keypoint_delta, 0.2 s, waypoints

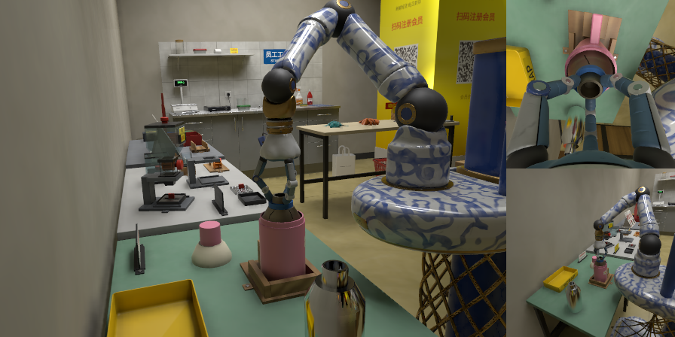R 56 254 828, 0 100 1, 100 0 -10, 34, tips 0 -25 145, 21 12 145, -22 12 145. Base. Camera 475, -1 22 98, 100 4 0

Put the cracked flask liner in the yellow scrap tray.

R499495501516501497487500499t500512496i483491492m516491493 B501500500
